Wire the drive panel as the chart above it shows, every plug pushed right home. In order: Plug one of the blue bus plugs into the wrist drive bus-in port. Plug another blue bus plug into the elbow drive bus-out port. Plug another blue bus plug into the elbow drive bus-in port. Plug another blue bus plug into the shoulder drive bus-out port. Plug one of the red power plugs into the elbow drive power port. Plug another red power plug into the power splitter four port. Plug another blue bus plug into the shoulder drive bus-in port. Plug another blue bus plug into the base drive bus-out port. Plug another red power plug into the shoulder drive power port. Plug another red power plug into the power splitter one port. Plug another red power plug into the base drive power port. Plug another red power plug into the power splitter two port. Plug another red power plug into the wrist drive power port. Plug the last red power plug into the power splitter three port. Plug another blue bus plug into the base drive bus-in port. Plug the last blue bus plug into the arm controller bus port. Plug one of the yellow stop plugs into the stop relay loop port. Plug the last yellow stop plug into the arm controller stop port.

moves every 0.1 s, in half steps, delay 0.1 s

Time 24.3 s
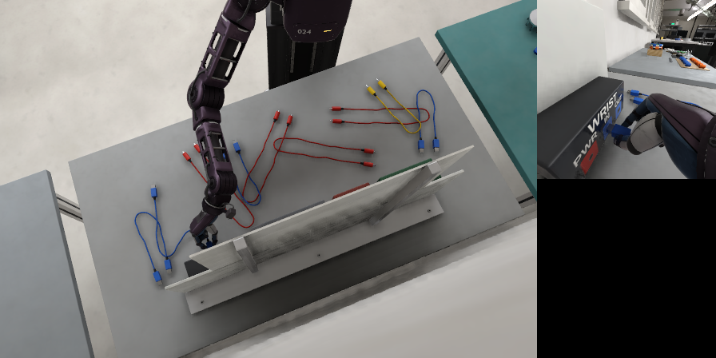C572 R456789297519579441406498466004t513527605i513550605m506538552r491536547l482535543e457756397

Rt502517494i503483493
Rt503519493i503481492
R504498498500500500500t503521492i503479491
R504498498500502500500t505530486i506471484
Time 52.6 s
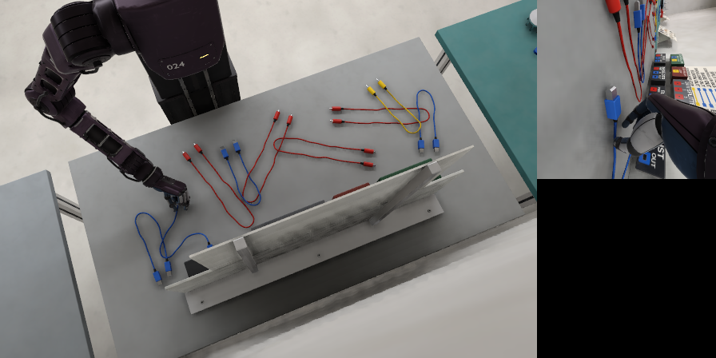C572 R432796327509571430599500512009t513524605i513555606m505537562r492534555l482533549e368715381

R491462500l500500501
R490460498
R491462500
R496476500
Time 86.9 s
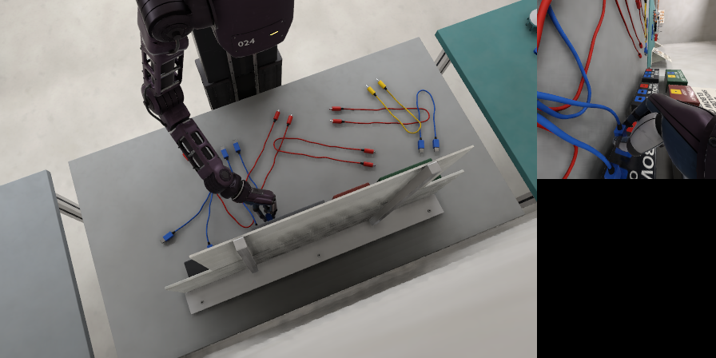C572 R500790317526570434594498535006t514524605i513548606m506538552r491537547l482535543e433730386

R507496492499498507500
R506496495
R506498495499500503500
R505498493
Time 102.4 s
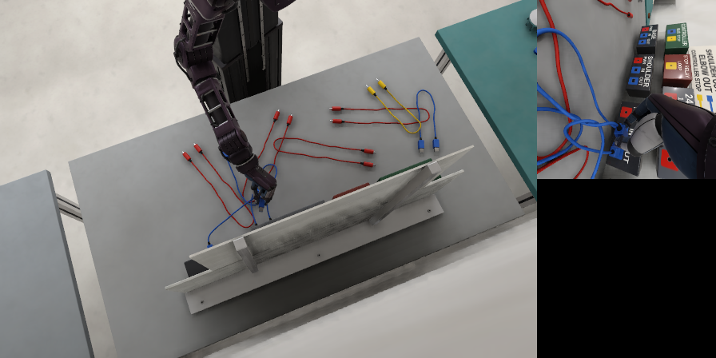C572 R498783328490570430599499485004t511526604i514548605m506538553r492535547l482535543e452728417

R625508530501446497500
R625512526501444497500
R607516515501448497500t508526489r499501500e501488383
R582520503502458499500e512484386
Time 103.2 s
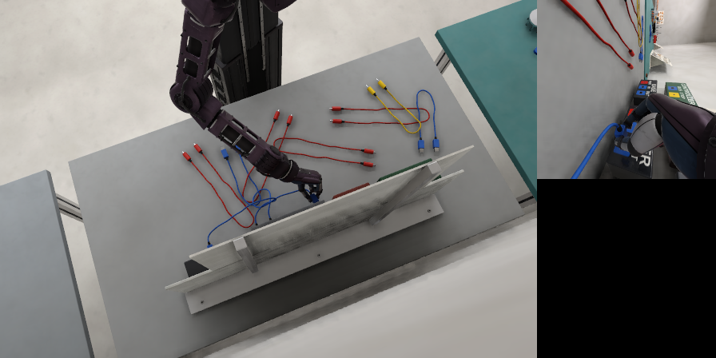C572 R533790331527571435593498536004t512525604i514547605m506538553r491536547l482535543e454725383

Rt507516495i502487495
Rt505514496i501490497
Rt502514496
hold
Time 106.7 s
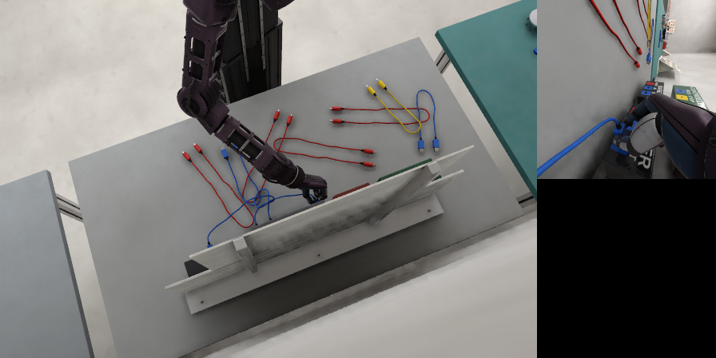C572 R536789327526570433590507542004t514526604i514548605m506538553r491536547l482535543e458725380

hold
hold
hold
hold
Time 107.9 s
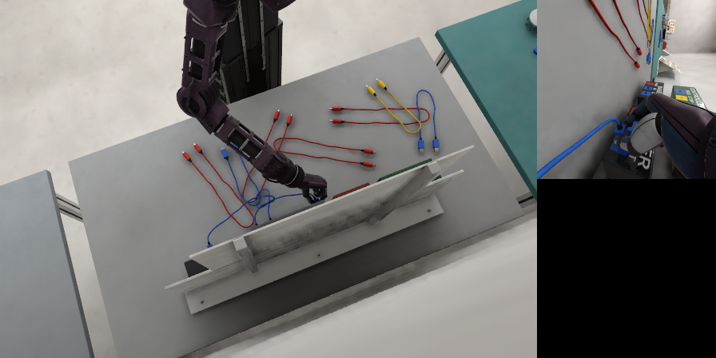C572 R535789328526569433590507542004t512526604i514548605m506538552r491536547l482535543e457726382

R497498515t502518494i502484494
Rt503514496i501488496
Rt504514496i502487495
hold
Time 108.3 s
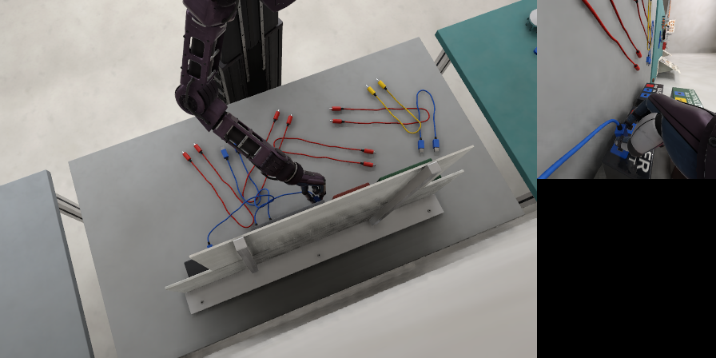C572 R535789330526569433591507542005t512526604i513549606m506538552r491536547l482535543e456726383

hold
hold
hold
hold
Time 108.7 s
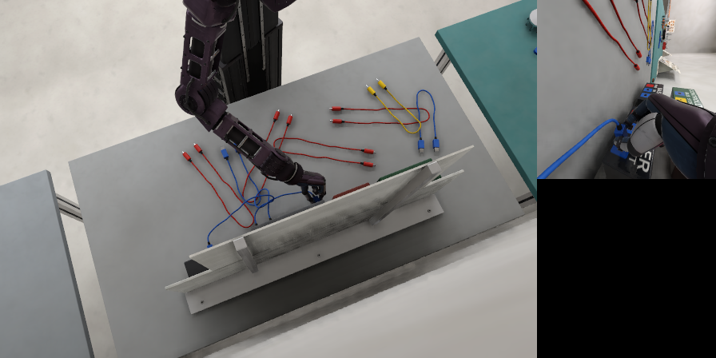C572 R535789330526569433591507542005t512525604i513548606m506538552r491536547l482535543e456726383

R501500502504508494500
R500502500508516489500
R500502500511520486500
R500500500511518486500
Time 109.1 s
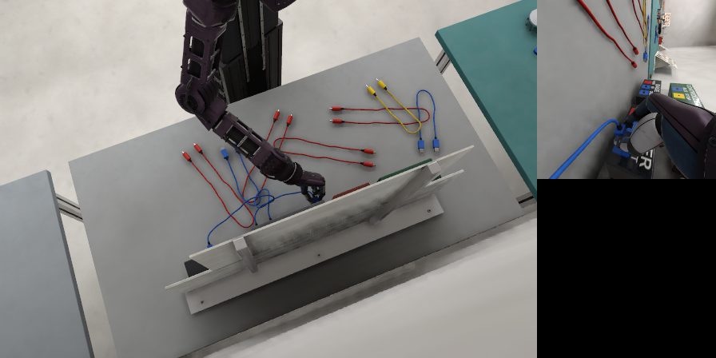C572 R535789329525570433594500534005t512525604i513548606m506538552r491536547l482535543e456726385

hold
R501500502503504496500
hold
hold
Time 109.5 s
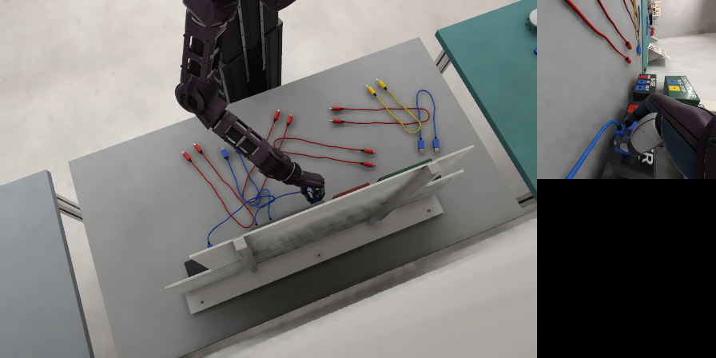C572 R535790329525571434595494530005t512525604i513548606m506538552r491536547l482535543e456726385

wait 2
R502500499
R505500497500502500500
R506500495
R506500495
R504498494
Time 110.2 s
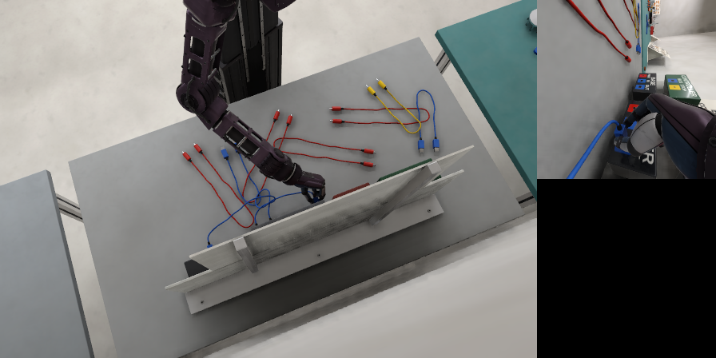C572 R535790329524571434596494529005t512525604i513548606m506538552r491536547l482535543e457726384

R504498494t504516495i502488496
R504500495
R504500495
R504500495
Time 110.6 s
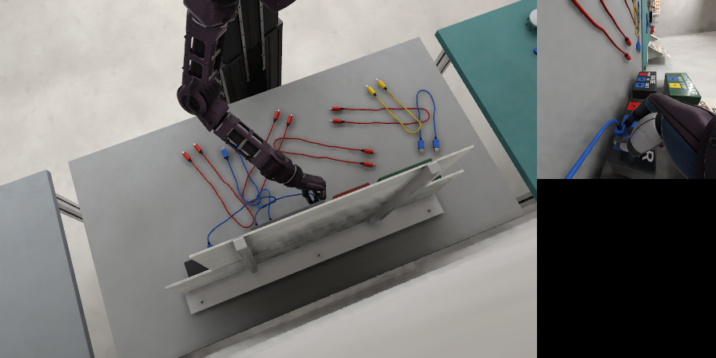C572 R535790327524571434596494529005t513526604i513549606m506538552r491536547l482535543e457726383

R505498493e506502499
Ri502485494
Rt502518493i503482492
Rt502521492i504480491
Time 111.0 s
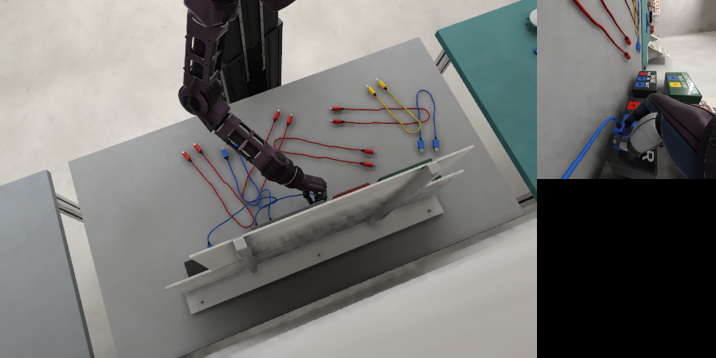C572 R536790327524572435595494529005t514526604i513549606m506538552r491536547l482535543e458727383

Rt502524490i504478490
Rt503527489i505475488
R503498496500496500500t504532484i507470483
R502496495500490500500i506469482
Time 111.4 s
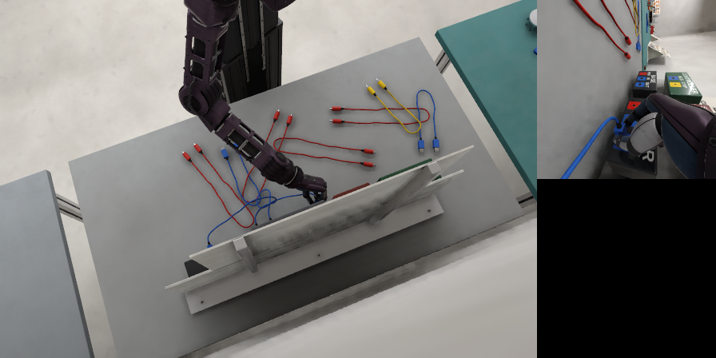C572 R536790327524572435595494529004t514526604i514549606m506538552r491536547l482535543e458726382

R500496491497484504500
R500496487495480507500
R503496483495480512500
R506498481493482513500
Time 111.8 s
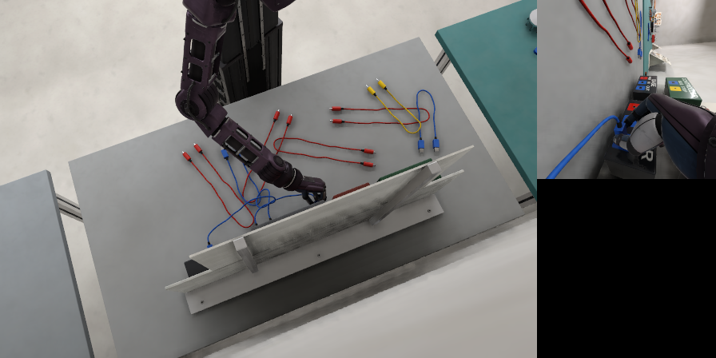C572 R536789326529572437592498540003t515527604i514549606m506538552r491536547l482535543e457723376

R507498478493486513500
R506498477493486513500
R509498473495488512500t499530485
R508498471496492509500
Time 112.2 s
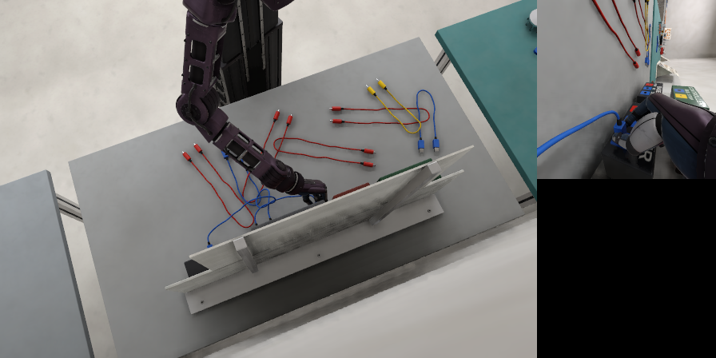C572 R536789324530572437587507550003t518528604i513549606m506538552r491536547l482535543e459722372

R507498474
R507498474496500502500t499529485i507467480
R506500481498506496500
R504500491503514487500
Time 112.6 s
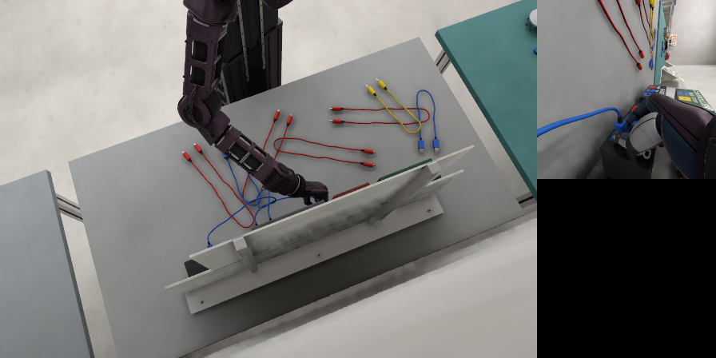C572 R536789323530572438585510552002t519530603i513550606m506538552r491536547l482535543e459721371

R504500498506520481500
R502500504507520483500
R502500504503516487500
R502498504
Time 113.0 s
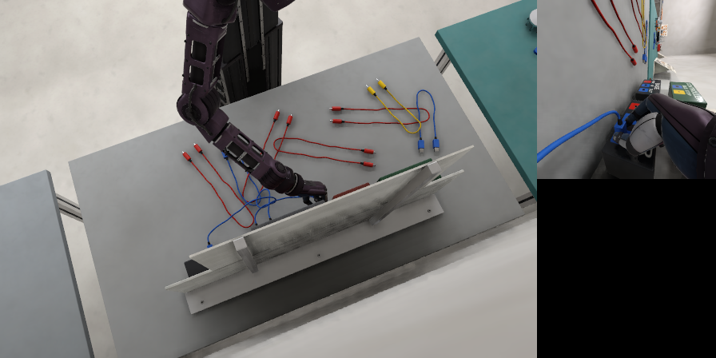C572 R536789324530572437591499542002t516529603i513550606m506538552r491536547l482535543e458723376

Rt502529486i507467481
R503498501
Rt503530485
R503498501500500500500t502523490i505474487
Rt501508497i502491497
Rt500499500i500501500
Rt499497500i499503500
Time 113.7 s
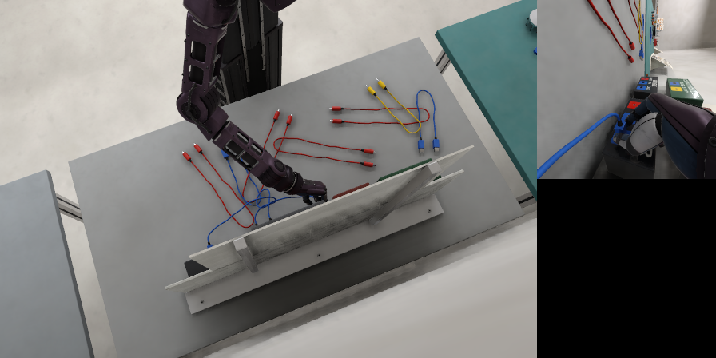C572 R536789324530571436591498540004t516527604i514551606m506538552r491536547l482535543e458724376

Rt500496500i499505500
Rt498484500i499517499m500499504r500498502l500499503
Rt498483500r501498503
Rt497489500i500511499m499499507r500498505l501498505
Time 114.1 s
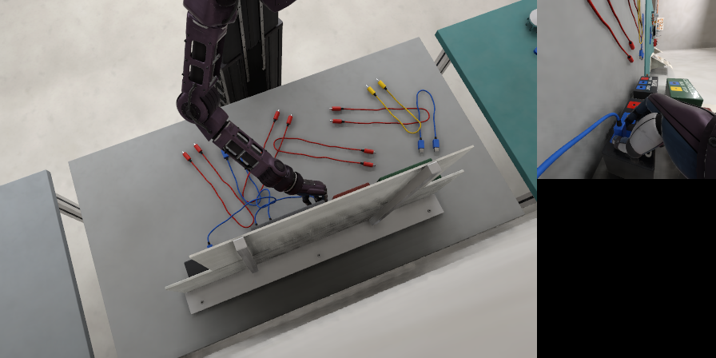C572 R536789324530571436592498540018t515518604i512561606m506537554r491535548l481534544e458724376

Rl500500503
Rt499501501m500500505r500500502l500500503
R500498504r500500502
R497490515m500500502
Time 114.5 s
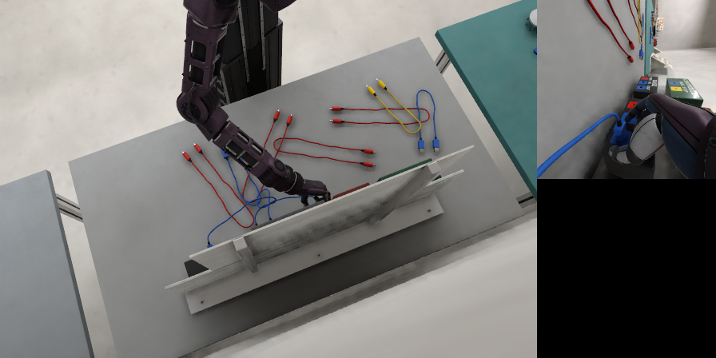C572 R536789324530571436592498540028t513511604i513568605m505536560r491534552l481534548e458724376

R492480529i500499500r500500502l501500501
R493466544500498500500r500500502
R498456557500494500500
R514444576500482500500l500499501
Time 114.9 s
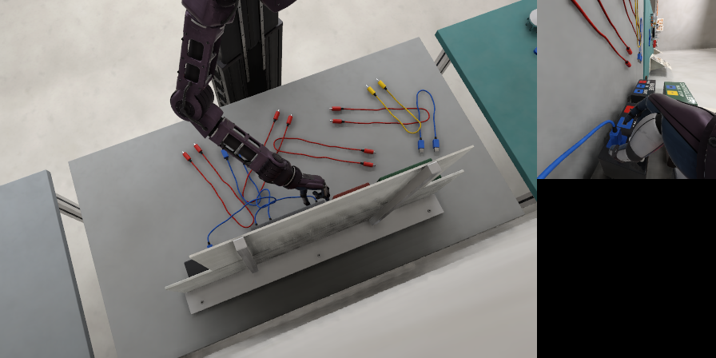C572 R535784330530571437591498541027t513512605i513567605m505536562r491534555l482534549e451723381

R530434590500470500500
R546430595500462500500
R560434595500458500500
R570436590498456501500
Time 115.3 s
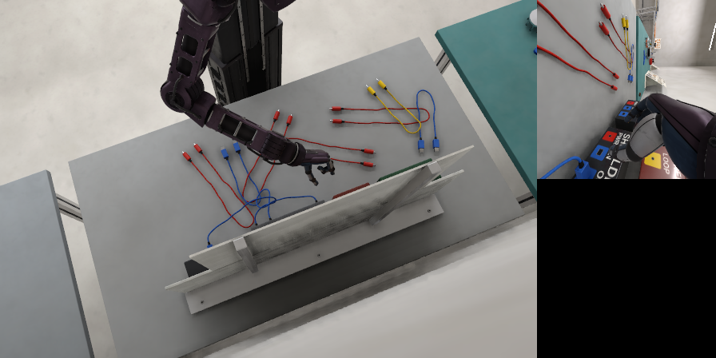C572 R542772347542571444581498558027t513512605i513567605m505536562r491534555l482533550e448723383

R577438589498452501500e540506473
R582440586500448500500e556506465
R583444583500444500500e571504455
R580448574500438500500e581496443
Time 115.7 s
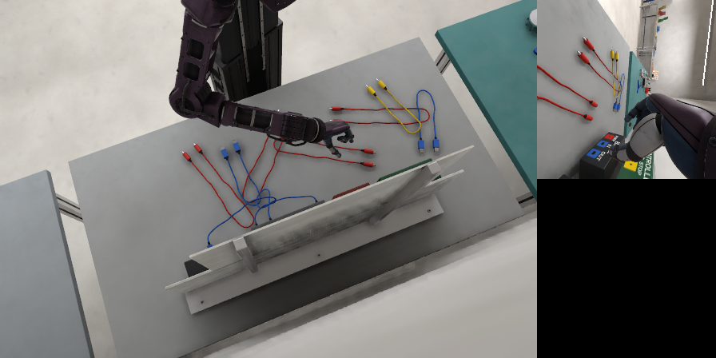C572 R557760365557571459559499581027t513512605i513567605m505536562r491534555l482533550e458724377

R572456562500436500500
R549470540500442500500
R526484520500456500500
R511494508502474499500
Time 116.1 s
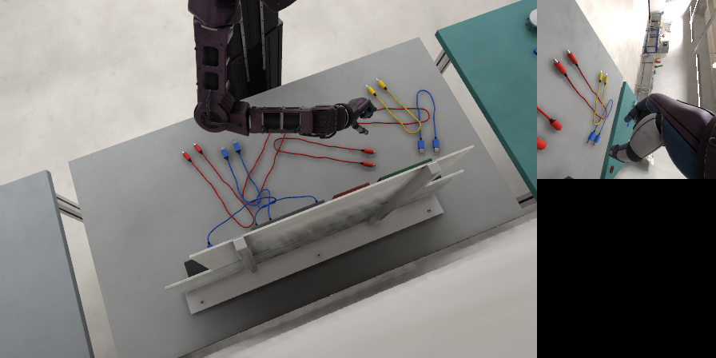C572 R569753375568571483524501597027t513512605i513567605m505536562r491534555l482533550e471722367

hold
hold
R501498502
hold
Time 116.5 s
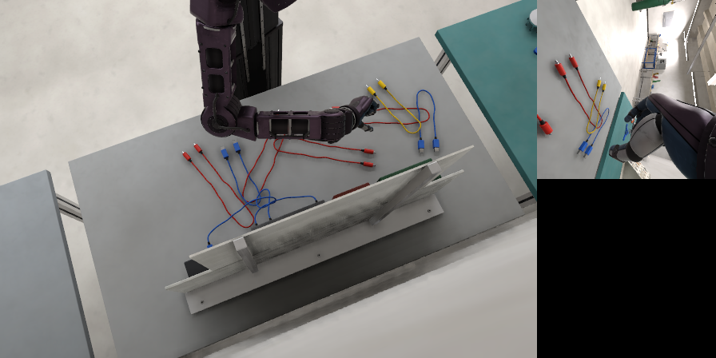C572 R570752376570571489516500599027t513512605i513567605m505536562r491534555l482533550e473721366

B504498500
R501500502 B516494500
B530489499
B537486499
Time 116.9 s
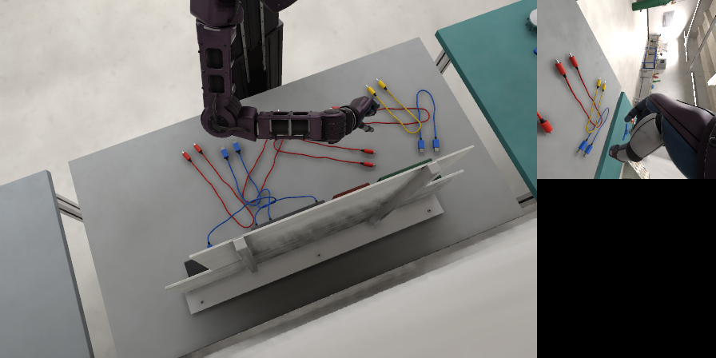C572 R570751375570571489516500599027t513512605i513567605m505536562r491534555l482533550e473721363

B533487499
B521492500
hold
hold
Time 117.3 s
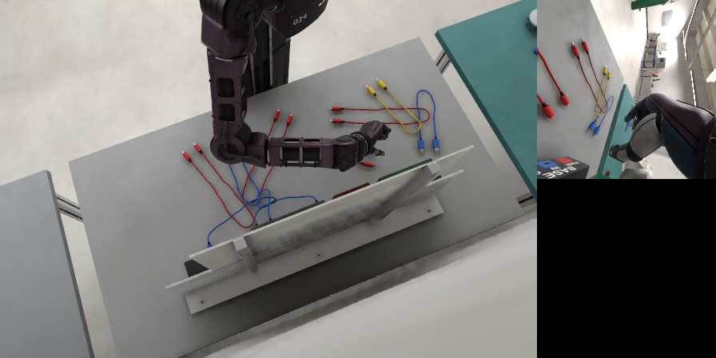C572 R576753357570571489516499599027t513512605i513567605m505536562r491534555l482533550e478721350

hold
hold
hold
hold
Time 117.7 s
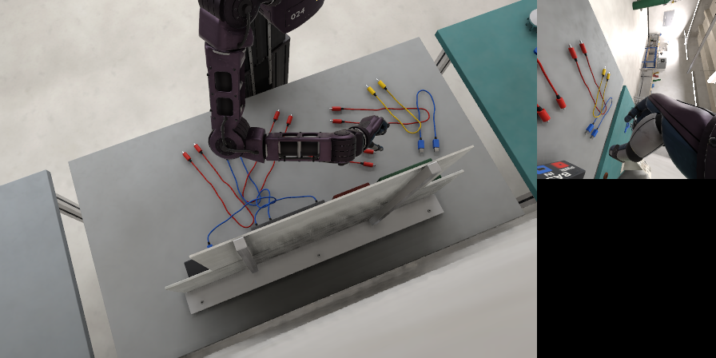C572 R575752361570571489516500599027t513512605i513567605m505536562r491534555l482533550e478721350

hold
hold
hold
hold
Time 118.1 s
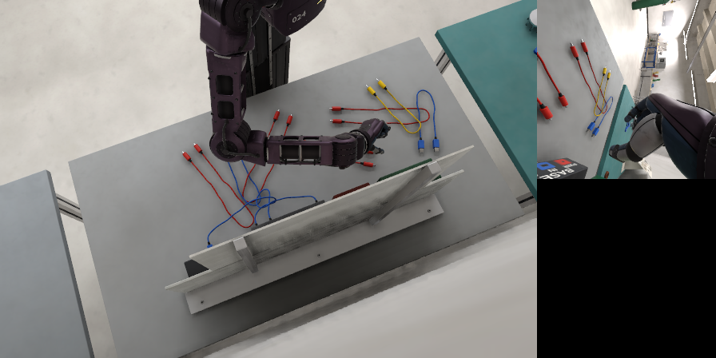C572 R575752360570571489516500599027t513512605i513567605m505536562r491534555l482533550e478721350

hold
R501504502
R501516502e500516500
R501532502e500532500
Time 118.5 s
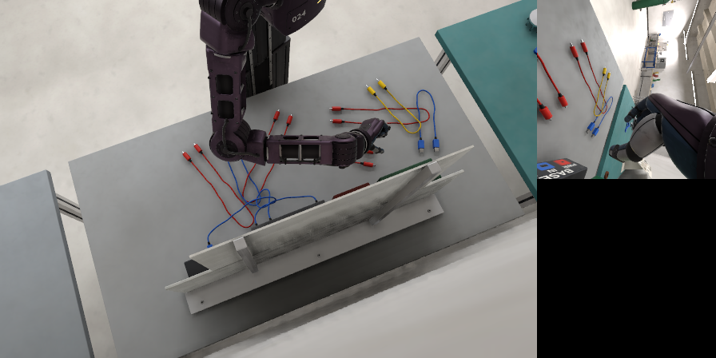C572 R575752360570571489516500599027t513512605i513567605m505536562r491534555l482533550e478721350

R501546502e500544500
R501556502e499548503
R501554502e501548502
R501548502e500546500
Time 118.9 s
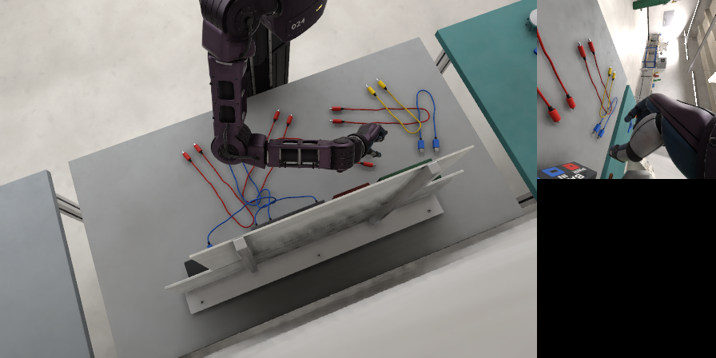C572 R575761360570571489516500599027t513512605i513567605m505536562r491534555l482533550e478729351

R501546502e500546500
R501544502e500546500
R501544502e500546500
R501542502e499544498
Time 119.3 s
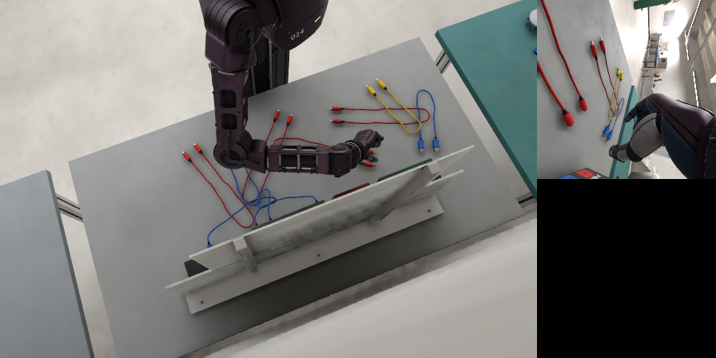C572 R575771360570571489516500599027t513512605i513567605m505536562r491534555l482533550e478740351

R501534502e500542496
Re500526496
hold
hold
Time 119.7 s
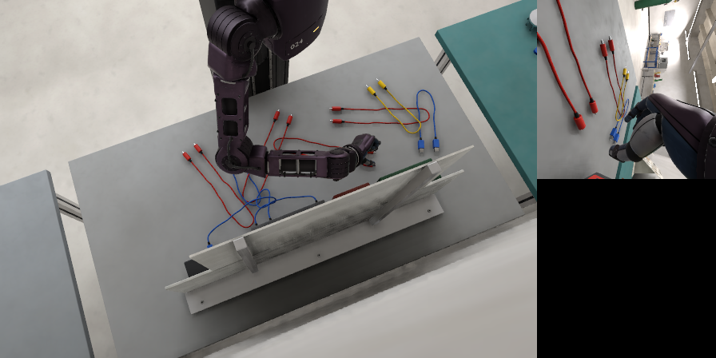C572 R575776360570571489516500599027t513512605i513567605m505536562r491534555l482533550e478746350

hold
hold
R502532504
R500560504
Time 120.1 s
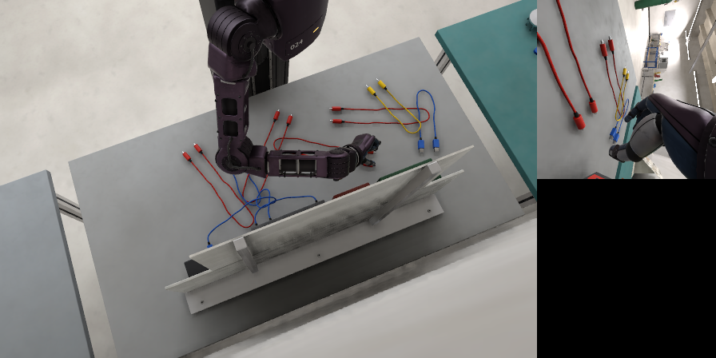C572 R575777360570571489516500599027t513512605i513567605m505536562r491534555l482533550e478746351

R500574504
R500564504
R499542503
hold
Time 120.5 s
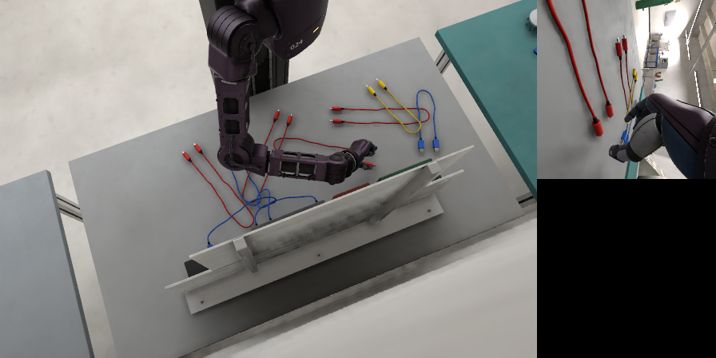C572 R575790360570571489516499599027t513512605i513567605m505536562r491534555l482533550e479748354

hold
R501500502
hold
R503504501t500505499i500495500
R503512501498502501500
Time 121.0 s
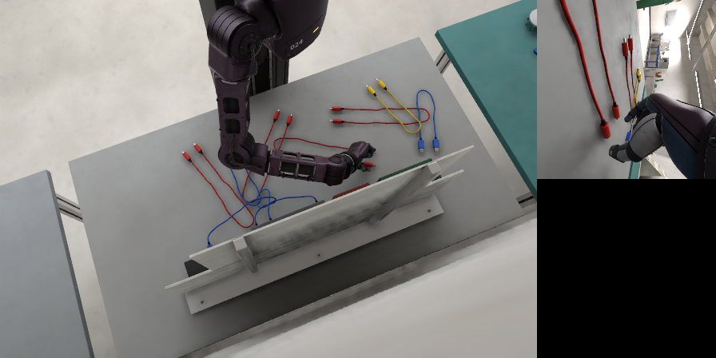C572 R575791360570571489516500599027t513512605i513567605m505536562r491534555l482533550e479748354

R503520501498504501500t500505500i500495500
R502526504500506500500t500504500i500495500
R501526502
R503524501t500504500i500496500
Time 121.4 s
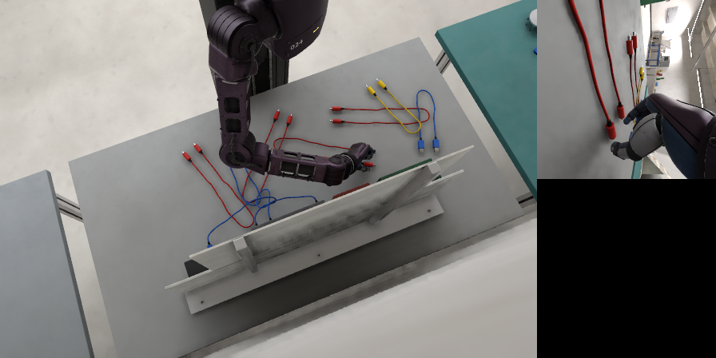C572 R575795360569571487519500598018t513517604i513561605m505536562r491534555l482533550e480749356

R502518499t500504500i500496500
R503514501i500496500
R501506502497500499500t500504500i500496500
Rt499504500i500495500
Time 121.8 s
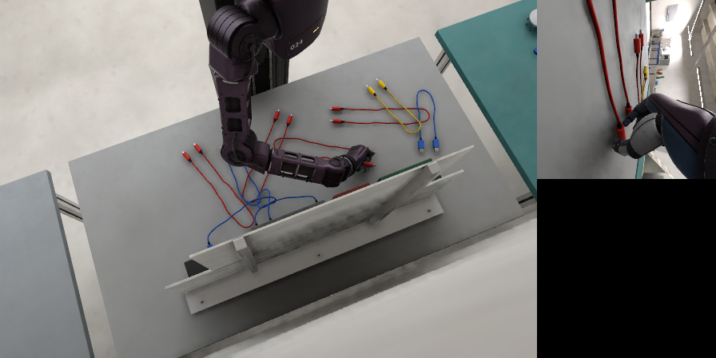C572 R576798360570571486519500598012t513521604i513556605m505536562r491534555l482533550e481750357

Rt500504500i500495500
Rt500504500i500495500
Rt500504500i500495500
Rt500504500i501495500
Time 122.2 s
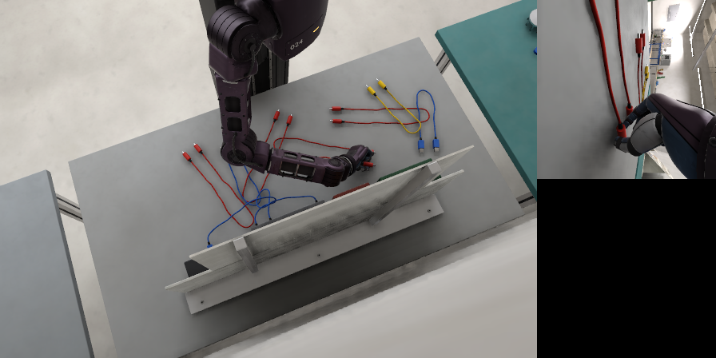C572 R576798360570570486519501598005t513526604i513552606m505536562r491534555l482533550e480750357

Rt500505500i501494500
Rt500505499i501493498
Rt502514495i503485494m500500498r500500498l501501498
Rt503522490i505477488m500500497
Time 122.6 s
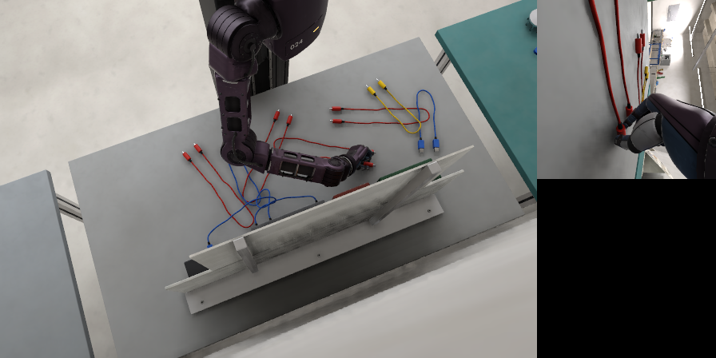C572 R575798360570570486519501598003t512527605i513549606m505536562r491534555l482533550e480750357

Rt502516494i503484493r500500497
R500498500t502520491i503480490m500500497l500500498
R492476497500502500500t501514495i502487495m500500497r500500498
R480452492500506500500t501511497i501489496r500500498l500500498
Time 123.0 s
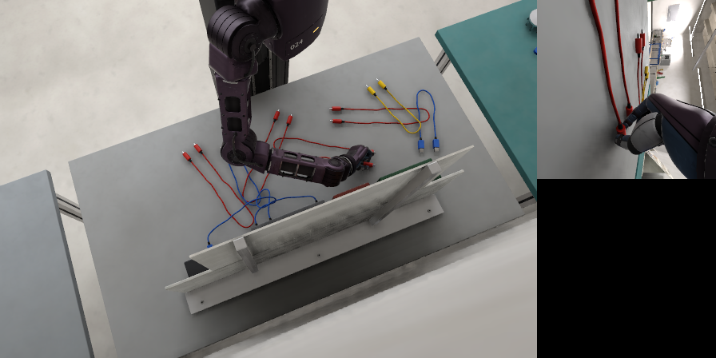C572 R576798360570570486519501598001t513528604i514548605m505536559r492534553l482534548e480750357

R450440481500520500500t502511497m500500497r500500498
R419444469500536500500t503512496i502487495r500500498l501501498
R400458461500546500500t503516494i503485494m500500498r500500498
R391470457500548500500t503518493i503483492m500500498r500501498l500501498e375468528
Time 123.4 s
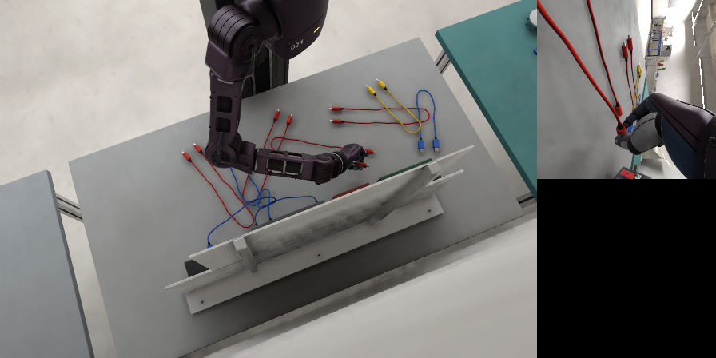C572 R564787355566571474536501593002t513528604i513549605m505537555r492534550l482534545e461745356

R389480453499548498500t503520492i504480491r500501498e381462536
R387488450499548498500t503522490i503478489m500501498l500500498e387454538
R390492446499546498500t504525489i505476488r500501499l500500499e398448538
R390496444500548500500
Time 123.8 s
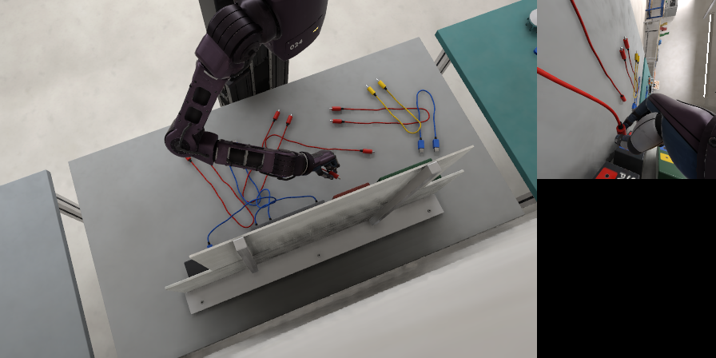C572 R541783345555570455563500577001t513528604i514548605m505537553r492534548l482535543e439737364

R392502443500548500500r500501499
R395508439498550501500
R406516434498552501500e461486569
R421522433498550501500
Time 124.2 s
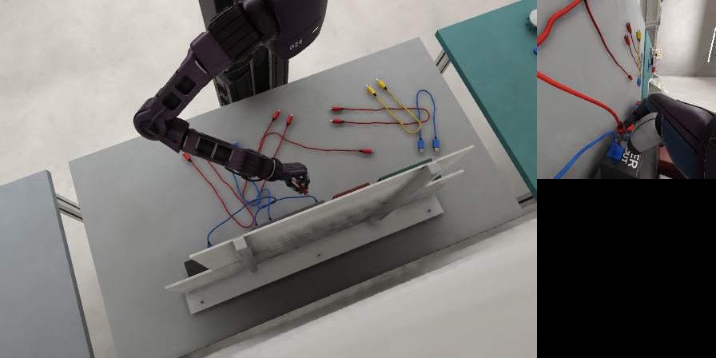C572 R519784333538570440585500553002t513528604i513548605m505538553r492535547l482535543e427729373

R451530440498536501500
R480532447498520501500
R496522466
R500510487t503518493i503483492r500501499
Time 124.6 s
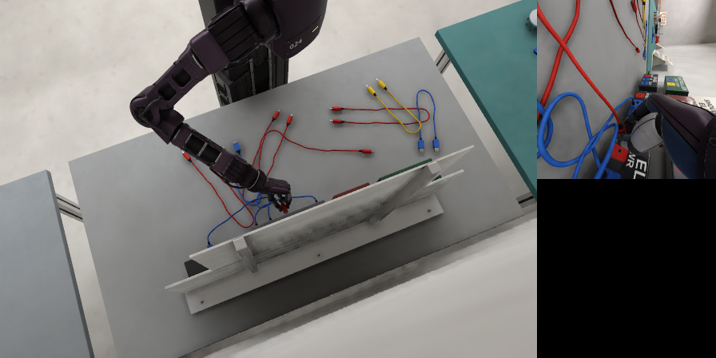C572 R510789322525570433594500535002t513528604i513548605m505538553r492535547l482535543e428731376

Rt503515495i503485494
Rt502511497i501489496l500501499
hold
hold
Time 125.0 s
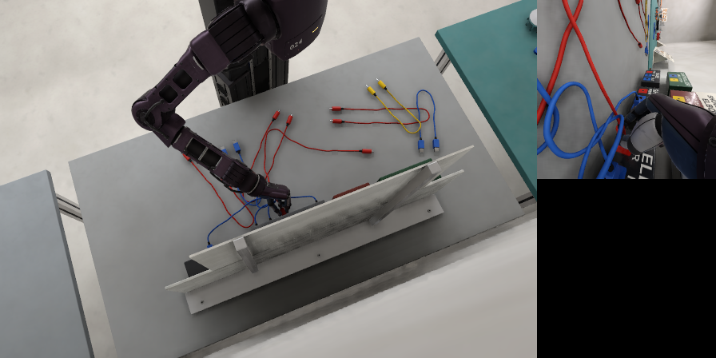C572 R510790321525570433594500534003t513528604i514549605m505538553r492536546l482535543e428731376

hold
R504502500
hold
hold
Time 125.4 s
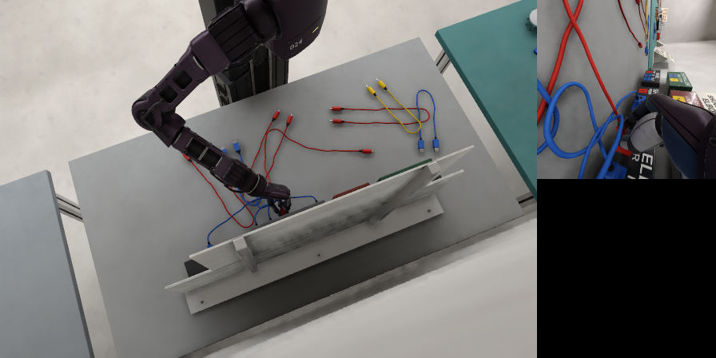C572 R510790321524570433594500534003t513527605i513549605m505538553r492536546l481536542e428732376

hold
R504498498
R504496495497502499500
R505496493
R506496495
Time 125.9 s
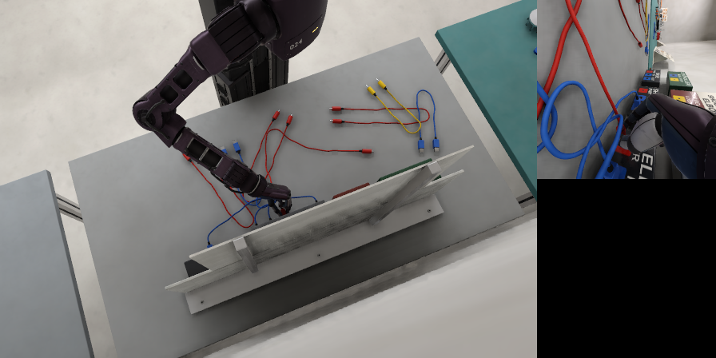C572 R510790320524569432594500534003t513527605i513549605m505538553r492536546l481536542e429732376

R505498493
R505498493
R505500493
R505500493
